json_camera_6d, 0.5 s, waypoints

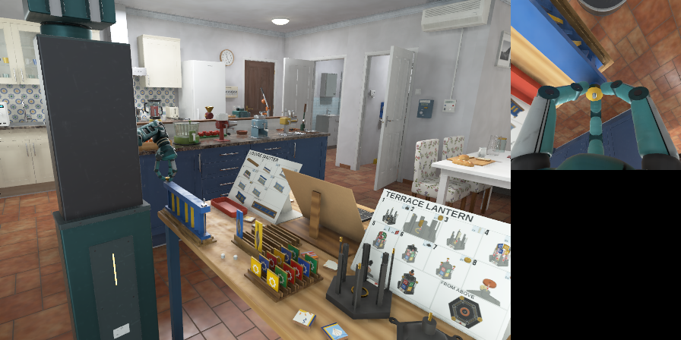R -422 37 1476, -1 97 25, -82 -15 56, 20, tips 0 -21 151, 15 9 150, -14 8 152. Base. Camera 589, 2 -97 -25
{"arm": {"position": [-0.422, 0.037, 1.476], "rotation": [-0.577, 0.196, -0.793, -0.816, -0.154, 0.557], "gripper": 0.020, "thumb": [0.000, -0.021, 0.151], "index": [0.015, 0.009, 0.150], "middle": [-0.014, 0.008, 0.152]}, "base": [0.000, 0.000, 0.000]}

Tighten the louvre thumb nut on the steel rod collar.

{"arm": {"position": [-0.421, 0.030, 1.472], "rotation": [-0.542, 0.201, -0.816, -0.841, -0.144, 0.522], "gripper": 0.025, "thumb": [0.000, -0.024, 0.152], "index": [0.018, 0.010, 0.151], "middle": [-0.017, 0.010, 0.152]}, "base": [0.000, 0.000, 0.000]}
